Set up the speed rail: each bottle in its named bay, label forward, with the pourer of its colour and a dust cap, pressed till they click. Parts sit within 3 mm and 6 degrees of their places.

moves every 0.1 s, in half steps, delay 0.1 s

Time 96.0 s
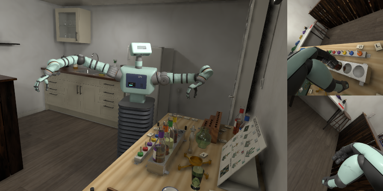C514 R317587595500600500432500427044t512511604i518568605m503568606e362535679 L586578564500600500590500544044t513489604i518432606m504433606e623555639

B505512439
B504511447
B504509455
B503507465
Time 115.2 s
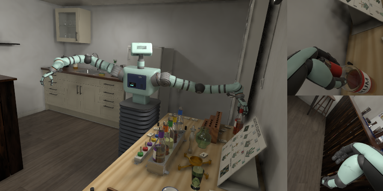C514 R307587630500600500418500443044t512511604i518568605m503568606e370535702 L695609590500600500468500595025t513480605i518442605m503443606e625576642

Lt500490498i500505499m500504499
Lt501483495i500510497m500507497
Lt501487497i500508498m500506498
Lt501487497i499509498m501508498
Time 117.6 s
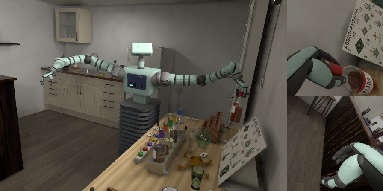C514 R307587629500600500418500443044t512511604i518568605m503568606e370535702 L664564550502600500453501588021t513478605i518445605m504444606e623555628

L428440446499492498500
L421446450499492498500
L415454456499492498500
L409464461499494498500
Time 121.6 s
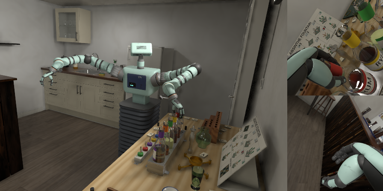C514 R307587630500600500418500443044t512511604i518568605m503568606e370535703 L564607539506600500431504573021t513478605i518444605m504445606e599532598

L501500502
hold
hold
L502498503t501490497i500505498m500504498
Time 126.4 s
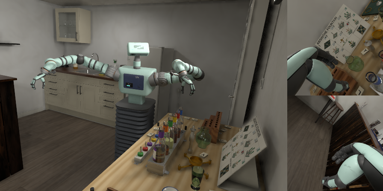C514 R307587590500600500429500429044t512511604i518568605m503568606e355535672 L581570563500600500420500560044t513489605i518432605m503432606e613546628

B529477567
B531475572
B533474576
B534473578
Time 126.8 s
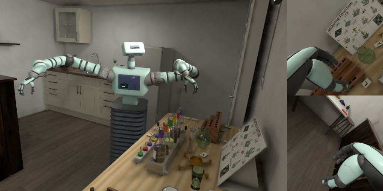C514 R315587542500600500446500416044t512511604i518568605m503568606e345535633 L589570575501600500409501541044t513489605i518432605m503432606e606546646

B535473580
B535472581
B534473580
B534473578
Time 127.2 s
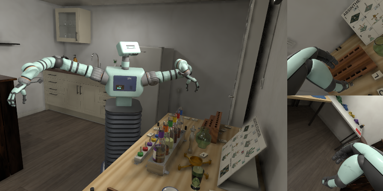C514 R337587491500600500469500405044t512511604i518568605m503568606e344535587 L595570590501600500401501517044t513489605i518432605m503432606e594546663

B533474575
B531475571
B528477566
B526479561
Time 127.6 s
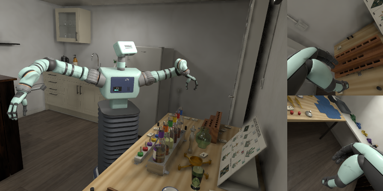C514 R371587448500600500493500400044t512511604i518568605m503568606e352535547 L596570606501600500400501493044t513489605i518432605m503432606e580546676

B523481554
B520484547
B516486539
B513489530
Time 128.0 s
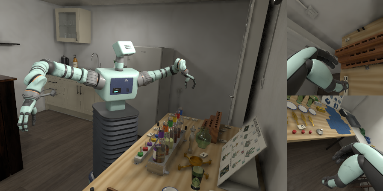C514 R392587429500600500505500400044t512511604i518568605m503568606e363535522 L596570615500600500402501481044t513489605i518432605m503432606e569546683

B509492521
B505496512
hold
hold
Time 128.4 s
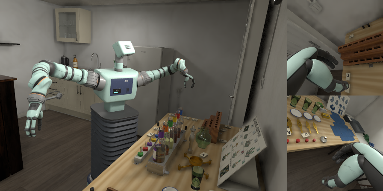C514 R399587424500600500509500400044t512511604i518568605m503568606e367535515 L596570617501600500403501476044t513489605i518432605m503432606e566546685

hold
hold
hold
R510504508500496500500t501499500i500501500m500501500
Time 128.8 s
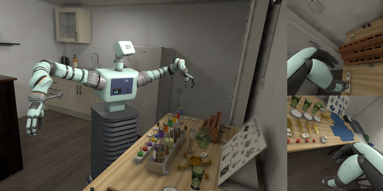C514 R399587424500600500509500400044t512511604i518568605m503568606e367535515 L596570618500600500403500476044t513489605i518432605m503432606e566546684

R524508521500492500500
R543512537500488500500
R559518548500482500500t500499500i500501500
R572526557500478500500
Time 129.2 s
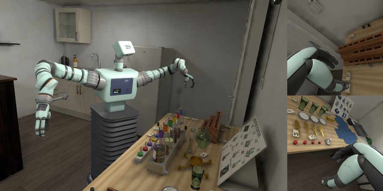C514 R409591431500600500519500402046t513510604i518568605m503569606e365535516 L596570618500600500403501476044t513489605i518432605m503432606e566546684

R580530559500476500500
R585530559502476499500
R585532559502476499500
R585532556502476499500
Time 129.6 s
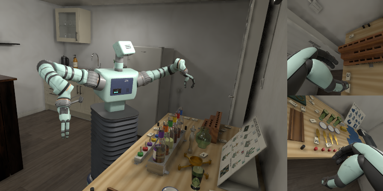C514 R427598444499600500536500407047t513510604i518569605m503569606e366536515 L596570618500600500403500476044t513489605i518432605m503432606e566546684

R586530553501476497500e532494479
R586532553499476498500e537494476
R588530552500476500500e543498471
R590532549502476499500e553500468
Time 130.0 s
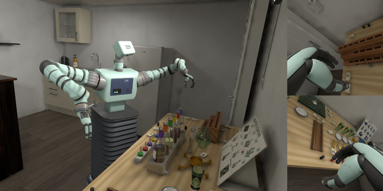C514 R446606455499600500552500415047t513510604i518569605m503569606e374535509 L596570618500600500403500476044t513489605i518432605m503432606e566546684

R591532546502474499500
R589532547500474500500
R589530547499476498500
R591530546501476497500
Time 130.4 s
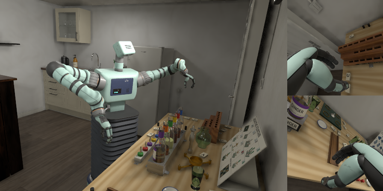C514 R467613465499600500567500426047t513510604i518569605m503569606e387536502 L596570618500600500403500476044t513489605i518432605m503432606e566546684

R591530546502476499500
R587532548500476500500
R588530550499476498500
R587532551499476498500e582524488
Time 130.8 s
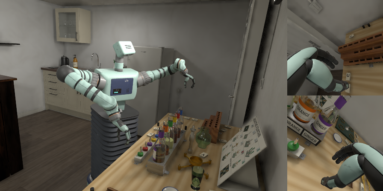C514 R487621475499600500580501440047t513510604i518569605m503569606e404541497 L596570618500600500403500476044t513489605i518432605m503432606e566546684

R585530552501476497500e579522492
R578528549501478497500
R569524545500480500500
R549516536500486500500
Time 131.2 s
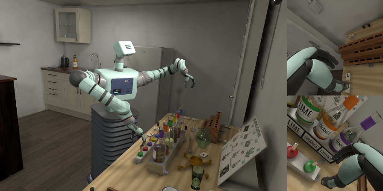C514 R505628485499600500589501454047t513510604i518569605m503569606e420546496 L596570618500600500403500476044t513489605i518432605m503432606e566546684

R530510522499492498500
R511502510499494498500
R500498504
hold
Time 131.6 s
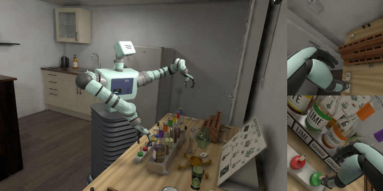C514 R509629488500600500591500458047t513510604i518569605m503569606e424547497 L596570618500600500403500476044t513489605i518432605m503432606e566546684

hold
hold
hold
hold
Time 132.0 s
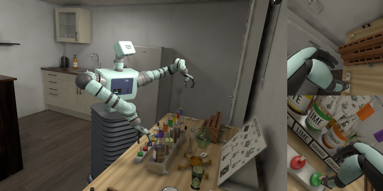C514 R509629488500600500591500458047t513510604i518569605m503569606e424547497 L596570618500600500403500476044t513489605i518432605m503432606e566546684

R495498499
hold
hold
hold
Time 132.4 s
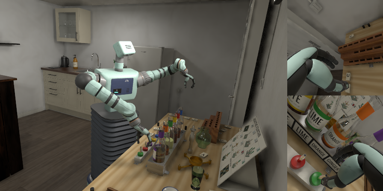C514 R509629488500600500591500458047t513510604i518569605m503569606e424547496 L596570618500600500403500476044t513489605i518432605m503432606e566546684

R488504500
R481514500
R484528500
R488540500
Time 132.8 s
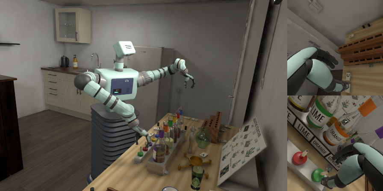C514 R507633488500600500591500458047t513510604i518569605m503569606e423550496 L596570618500600500403500476044t513489605i518432605m503432606e566546684

R493546500
R497546502t500503500i500497500m500497500
R498536501t500505500i500495500m500494500
R497524502t500505500i500495500
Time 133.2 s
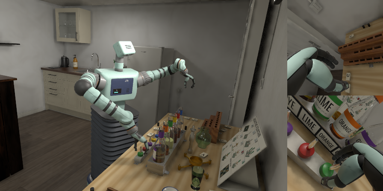C514 R506643488500600500591500458042t513512604i518566605m503566606e424557495 L596570618500600500403500476044t513489605i518432605m503432606e566546684

R496510500t500505500i500495500m500494500
Rt500504500i500495500m500494500
R498498501t500504500i500495500m500494500
Rt500504500i500495500m500494500
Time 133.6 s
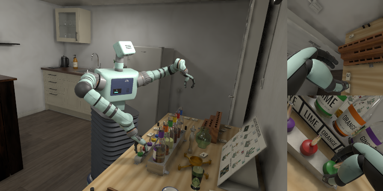C514 R506645488500600500591500458030t513517605i518560605m503559606e424559495 L596570618500600500403500476044t513489605i518432605m503432606e566546684

Rt500504500i500495500m500494500
Rt500501500i500499500m500499499
Rt501512497i500494498m500496498
Rt502524493i500487496m500493497
